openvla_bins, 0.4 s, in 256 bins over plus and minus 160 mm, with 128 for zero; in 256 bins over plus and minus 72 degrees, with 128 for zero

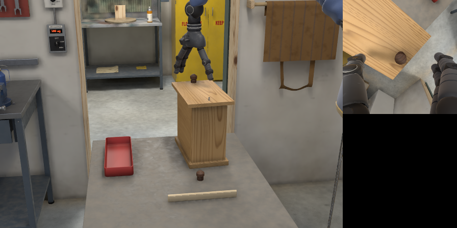R 96 -178 1888, 1 95 32, -70 -22 68, 152, tips 0 -92 177, 15 90 178, -15 91 178. Base. Camera 797, -1 -94 -34

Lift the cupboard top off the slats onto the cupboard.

132 95 95 129 156 138 255 128 128 128 128 128 128 128 128 128 128 128 128
